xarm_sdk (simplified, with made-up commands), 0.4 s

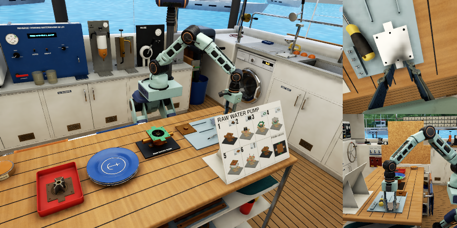R 501 274 34, 0 0 -100, -100 0 0, 40. Base. Camera 1389 -648 745, -75 43 -50, 47 88 5
arm.set_servo_cartesian([501.2, 273.6, 34.4, -179.7, 0.2, -89.9])
arm.set_gripper_position(248)
base.move(0.0, 0.0, 0.0)

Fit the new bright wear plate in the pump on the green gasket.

arm.set_servo_cartesian([500.9, 273.6, 34.6, -179.7, 0.2, -89.9])
arm.set_gripper_position(1)
base.move(-0.1, 0.0, 0.0)
